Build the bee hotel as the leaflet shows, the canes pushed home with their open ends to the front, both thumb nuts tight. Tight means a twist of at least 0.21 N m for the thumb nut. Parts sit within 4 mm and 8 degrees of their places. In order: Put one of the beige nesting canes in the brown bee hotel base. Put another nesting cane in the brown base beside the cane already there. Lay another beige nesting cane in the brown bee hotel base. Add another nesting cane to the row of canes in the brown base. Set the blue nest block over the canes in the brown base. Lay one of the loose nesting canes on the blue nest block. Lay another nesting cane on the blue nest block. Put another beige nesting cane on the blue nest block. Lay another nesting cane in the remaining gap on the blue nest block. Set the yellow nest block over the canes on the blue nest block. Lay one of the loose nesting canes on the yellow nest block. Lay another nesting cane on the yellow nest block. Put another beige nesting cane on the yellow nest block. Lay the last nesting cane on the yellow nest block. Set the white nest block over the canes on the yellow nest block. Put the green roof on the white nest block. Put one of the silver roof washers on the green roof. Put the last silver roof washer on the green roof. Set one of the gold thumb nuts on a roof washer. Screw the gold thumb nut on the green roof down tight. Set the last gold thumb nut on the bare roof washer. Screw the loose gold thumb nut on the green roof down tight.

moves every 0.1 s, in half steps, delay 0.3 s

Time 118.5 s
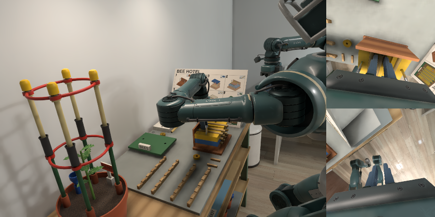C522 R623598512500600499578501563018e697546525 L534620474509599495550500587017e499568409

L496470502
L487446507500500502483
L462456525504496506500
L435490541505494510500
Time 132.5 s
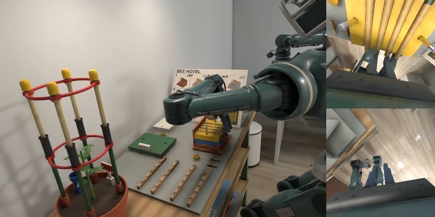C522 R645598530500600499585501553018e720546535 L558620464527595485550500587018e504567409

hold
hold
L498468502
L496434504500500500540
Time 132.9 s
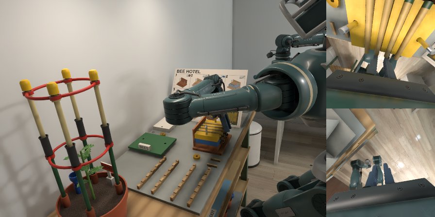C522 R645598530500600499585501553018e720546535 L558620465527595485550500587018e504567409

L485416515502506500540
L470420530502516502540
L450452550506534502540
L434486569510552503540
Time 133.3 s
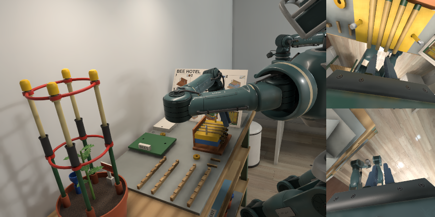C522 R645598530500600499585501553018e720546535 L557611465527595485550500586026e504565409

L428510577512558503540e502502548
L426520577512556505540e504502548
L426524577512554505540e506504549
L426524578512554505534e508506551
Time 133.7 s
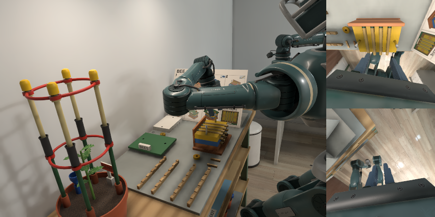C522 R645598530500600500585501553018e720546535 L546603477521596484572496569062e504562417

L426524578512554505500e510504551
L424524578512554505500
L424526578512554505500
L426526578512552505500
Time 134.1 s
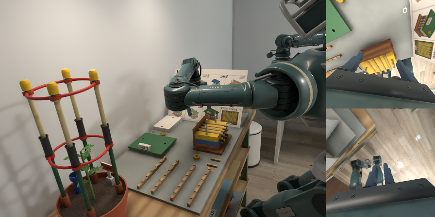C522 R645598530500600500585501553018e720546535 L528608494512598485595493531103e506563430

L426524578512552503500
L426524578512554505500
L426524578512554505500
L428524579512554505500
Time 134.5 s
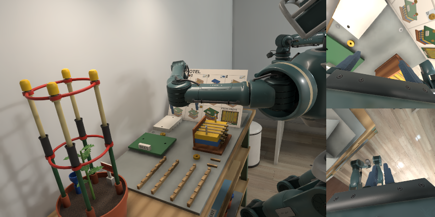C522 R645598530500600500585501553018e720546535 L514612508506599489600494498110e508564438

L434522573512548505500
L445518560510538505500
L465512535506524502500
L487506513
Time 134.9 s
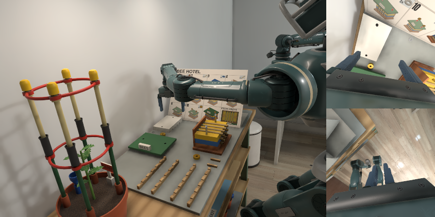C522 R645598530500600500585501553018e720546535 L499617524502600496592497460110e514565451

hold
hold
L498528502
L500554502
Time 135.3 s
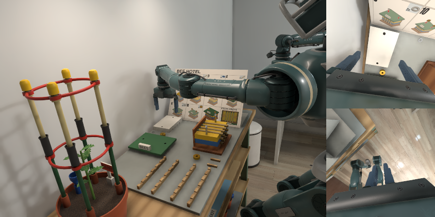C522 R645597530500600500585501553018e720546535 L494619530501600500585499447110e520565460

L500566502
L502558502
L502546502
L500536502502498500500
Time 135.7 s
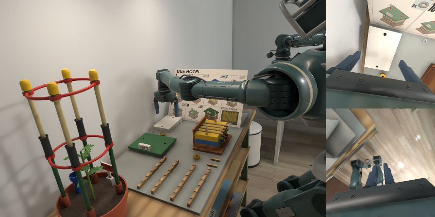C522 R645598530500600499585501553018e720546535 L493626530500600500585499447110e520568460

L500522500
L500514500
hold
hold
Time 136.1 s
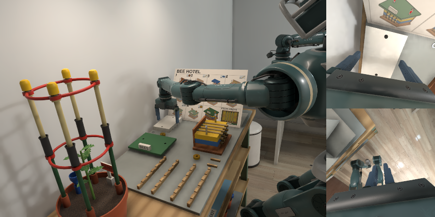C522 R645598530500600499585501553018e720546535 L494635531500600500586500448110e521572461

hold
L500498500500500500460
L500500500500500500460
L500500500500500500460
L500500500500500500490
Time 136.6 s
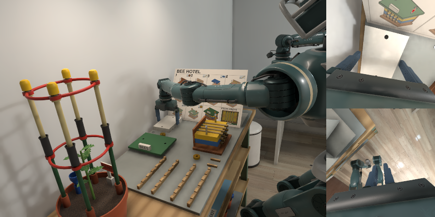C522 R645598530500600499585501553018e720546535 L494636531500600500586500448110e521573461

L500500500500500500490
L500500500500500500490
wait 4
L507470488
L516442477
L530434454
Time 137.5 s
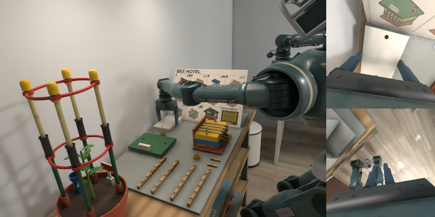C522 R645598530500600499585501553018e720546535 L494636531500600500586500448100e521573461

L545448435
L552454422
L554456420
L556454420
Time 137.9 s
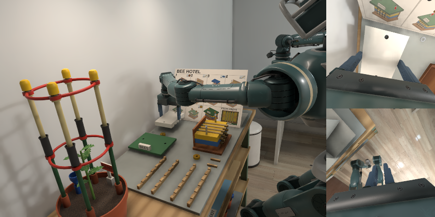C522 R645598530500600499585501553018e720546535 L498626524500600501586501448100e515569453

L556454420498498498500
L556454418
L554454420e487480435
L554454420e493480439
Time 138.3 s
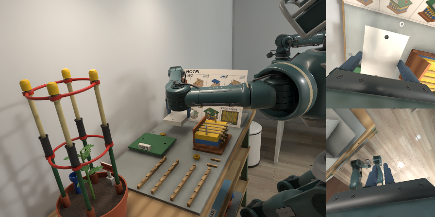C522 R645598530500600499585501553018e720546535 L510616508499600501586501448100e507566435

L556456420500498500500e495484441
L554456420e497488442
L554454422e500486450
L556460420e502484450
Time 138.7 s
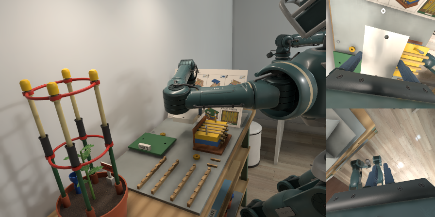C522 R645598530500600499585501553018e720546535 L521607491500600500586501449100e504562420

L554470422
L541504441
L525538464
L511538485
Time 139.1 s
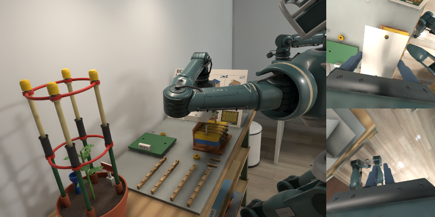C522 R645598530500600499585501553018e720546535 L533598474499600501586501449100e504560409

hold
L502500500
hold
L502498502
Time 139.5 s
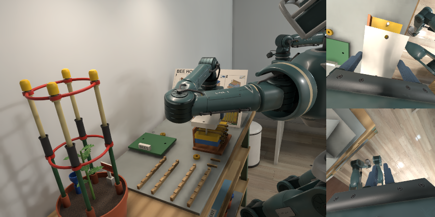C522 R645598530500600499585501553018e720546535 L538603468500600500586501449100e505561402

L509498519500498500500
L519500536
L519504536
L512506523500500498500
hold
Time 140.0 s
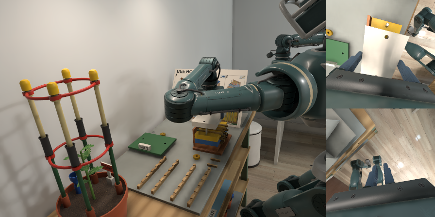C522 R645597530500600500585501553018e720546535 L539603469500600500587500450100e504561404

L500502502
L500500500
hold
hold
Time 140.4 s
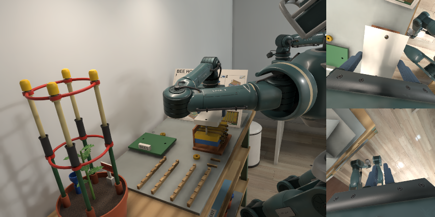C522 R645598530500600499585501553018e720546535 L542604474501600500587499450100e504561411

L500504500
L500510500500500502500
L500514500
L500516500
L500514500
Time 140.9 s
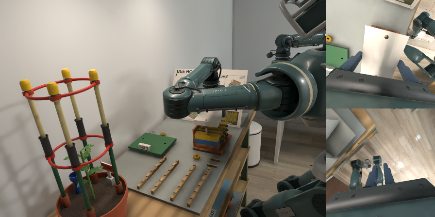C522 R645598530500600499585501553018e720546535 L542605474500600500587500450100e504561411

L500510500
L500506500
hold
hold
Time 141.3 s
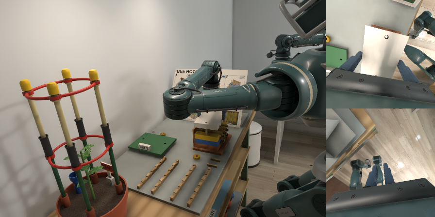C522 R645598530500600499585501553018e720546535 L542608474500600500587500450100e504562411

hold
L502514500
L502528500
L500528500
L500518500
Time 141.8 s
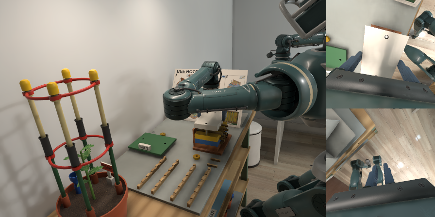C522 R645598530500600499585501553018e720546535 L542609474500600500587500450100e504563410

L500510500
L500508500502500500510
hold
L500502498
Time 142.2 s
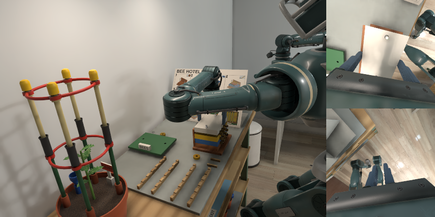C522 R645598530500600499585501553018e720546535 L542614474499600500587500450100e504565410

hold
hold
hold
L492478501498510500500
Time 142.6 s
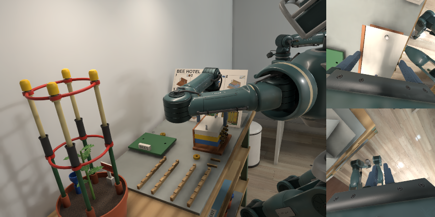C522 R645598530500600499585501553018e720546535 L542615474499600501587501450110e504565410

L479462506498522500460
L446474522500544500460
L413500535500564502460
L399514540500574502460
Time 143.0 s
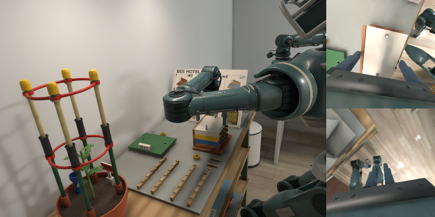C522 R645598530500600499585501553018e720546535 L540611475500600500583500444108e504564410

L401514540498578502460e497498508
L405512539498578502460
L405512539500578502460
L405516537500578502500
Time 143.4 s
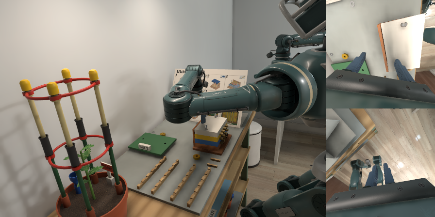C522 R645598530500600499585501553018e720546535 L523612481500600500552500415077e504565409

L405514537500578502500
L405514539500576502500
L407514539500576502500
L417512534500568502500
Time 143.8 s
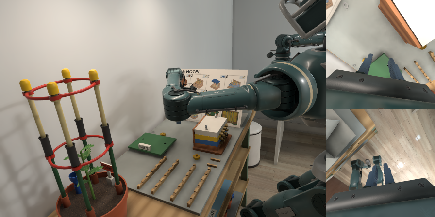C522 R645598530500600500585501553018e720546535 L503615488500600500499500400041e504565413

L430510527500556502500
L459506517500534502500
hold
hold
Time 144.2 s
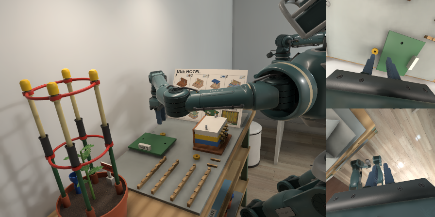C522 R645598530500600500585501553018e720546535 L485618495501600500450500413032e504566422

hold
hold
B500501500
B497505503
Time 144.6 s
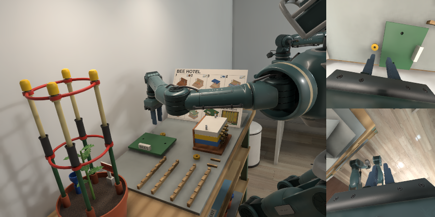C522 R645598530500600499585501553018e720546535 L481618496500600500442500419032e505566425

B494512508
B489521513
B486527516
B485530517
B485529517
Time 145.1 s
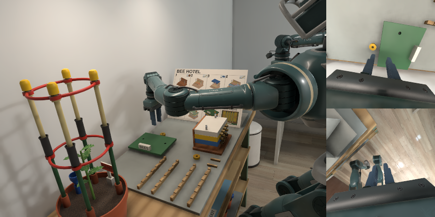C522 R643598528499600499584501554018e718546534 L479618493500600500443500418032e503566422

B487525515
B490519512
B495510506
hold
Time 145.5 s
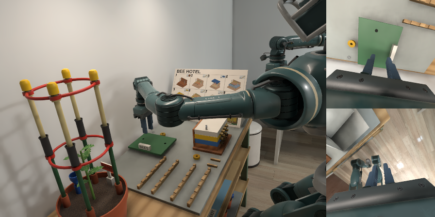C522 R631597517500600499581501558018e706546526 L469618474500600500447500415032e497566404

hold
hold
hold
hold
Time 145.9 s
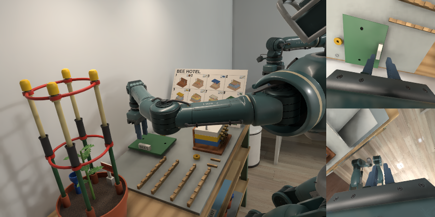C522 R626598512500600500580501560018e701546523 L465618465500600500448500414032e494566396

hold
L500534502
L500568502
L500576502
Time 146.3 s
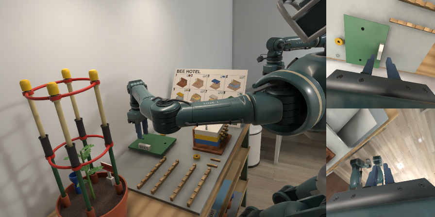C522 R626598512500600499580501560018e701546523 L465618465500600500448500414032e495566396

L500556502
L502536500500500500500
L500520500
hold
